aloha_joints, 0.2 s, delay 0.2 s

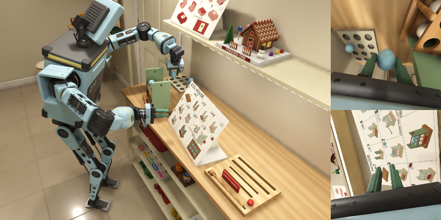R joints 102 40 -121 120 -30 -70 28, 548 -121 165, 96 29 -4, -4 0 -100, 20. L joints 126 32 -117 80 97 -97 -28, 538 299 196, -11 37 -92, -95 -32 -2, 42. Torso joints 479. Base. Camera 693 -1254 999, -11 81 -58, 99 14 1
[2.191, 0.557, -2.033, 1.403, 1.701, -1.695, -0.490, 0.38, 1.775, 0.702, -2.114, 2.095, -0.516, -1.229, 0.495, 0.18, 0.479, 0.000, 0.000, 0.000]

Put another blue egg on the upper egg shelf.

[2.192, 0.507, -1.979, 1.390, 1.769, -1.722, -0.389, 0.35, 1.776, 0.703, -2.114, 2.095, -0.515, -1.229, 0.494, 0.17, 0.479, 0.000, 0.000, 0.000]
